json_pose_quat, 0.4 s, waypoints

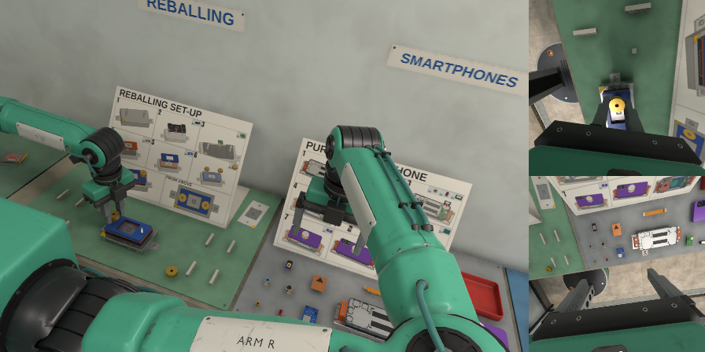R 417 -489 256, 0 0 -100, 0 -100 0, 110. L 451 35 69, 0 1 -100, 96 -29 0, 27. Base. Camera -125 -486 793, 76 19 -61, 32 -94 11
{"right": {"position": [0.417, -0.489, 0.256], "rotation": [0.001, -1.000, 0.000, 0.001], "gripper": 0.110}, "left": {"position": [0.451, 0.035, 0.069], "rotation": [0.004, -0.805, -0.594, -0.002], "gripper": 0.027}, "base": [0.000, 0.000, 0.000]}

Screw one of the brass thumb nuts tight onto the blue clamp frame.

{"right": {"position": [0.416, -0.489, 0.256], "rotation": [0.000, -1.000, 0.000, 0.000]}, "left": {"position": [0.451, 0.036, 0.065], "rotation": [-0.001, -0.805, -0.594, -0.003], "gripper": 0.016}}
